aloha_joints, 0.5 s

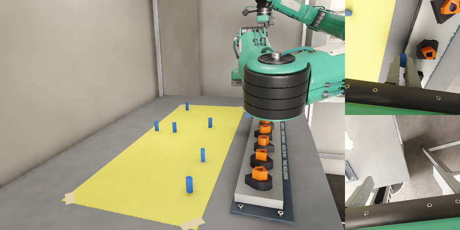R joints 115 65 -88 113 -71 108 -129, 480 -345 267, 0 0 -100, 0 -100 0, 110. L joints 79 49 -73 128 89 -101 -1, 446 188 92, 1 0 -100, -98 -19 -1, 10. Torso joints 570. Base. Camera 309 1012 326, 43 -86 -29, -90 -43 -5
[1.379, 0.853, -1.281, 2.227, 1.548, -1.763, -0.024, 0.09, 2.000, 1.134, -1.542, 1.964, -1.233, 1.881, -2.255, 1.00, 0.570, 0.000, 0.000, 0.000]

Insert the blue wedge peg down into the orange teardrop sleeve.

[1.386, 0.811, -1.271, 2.350, 1.597, -1.779, 0.468, 0.00, 1.999, 1.134, -1.543, 1.964, -1.234, 1.880, -2.256, 1.00, 0.570, 0.000, 0.000, 0.000]
